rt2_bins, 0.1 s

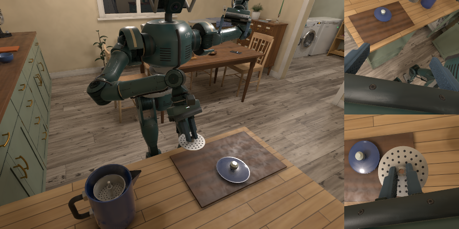R 575 -175 194, 51 6 -86, 11 -99 -1, 17. L 254 230 445, 49 -56 -67, -70 -71 9, 110. Base. Camera 991 -479 637, -73 39 -57, 46 89 3

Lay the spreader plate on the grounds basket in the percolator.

0 130 109 131 128 128 118 255 128 128 128 128 128 128 0 128 128 128
